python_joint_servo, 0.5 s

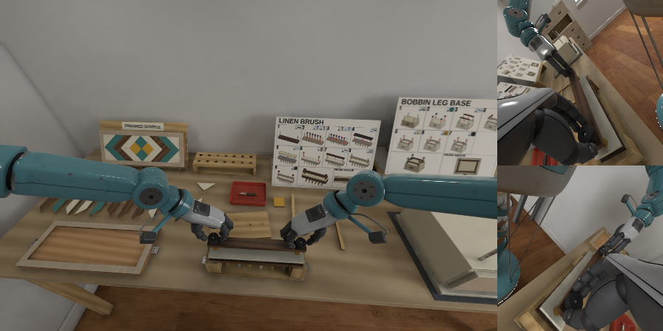R joints 89 46 -111 107 109 -39 -51, 388 -121 923, 0 0 -100, -11 99 0, 31, tips 15 24 124, 21 70 126, 4 70 125. L joints 98 45 -123 113 94 -25 -23, 391 115 922, 0 1 -100, -15 99 1, 31, tips 16 -24 125, 21 -70 126, 4 -69 125. Torso joints 361. Base. Camera 133 4 1424, 74 4 -67, 5 -100 0
right.servo_j([1.561, 0.808, -1.931, 1.874, 1.895, -0.689, -0.890])
right.gripper.move(0.031)
right.move_thumb(0.015, 0.024, 0.124)
right.move_index(0.021, 0.070, 0.126)
right.move_middle(0.004, 0.070, 0.125)
left.servo_j([1.716, 0.782, -2.151, 1.974, 1.643, -0.443, -0.396])
left.gripper.move(0.031)
left.move_thumb(0.016, -0.024, 0.125)
left.move_index(0.021, -0.070, 0.126)
left.move_middle(0.004, -0.069, 0.125)
torso.move(0.361)
base.move(0.000, 0.000, 0.000)

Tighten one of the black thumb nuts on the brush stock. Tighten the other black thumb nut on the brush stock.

right.servo_j([1.460, 0.656, -1.764, 1.628, 2.071, -1.132, -1.494])
right.move_index(0.021, 0.069, 0.126)
left.servo_j([1.508, 0.868, -1.944, 2.183, 0.707, -0.730, 0.831])
left.move_index(0.021, -0.069, 0.126)
left.move_middle(0.004, -0.070, 0.125)
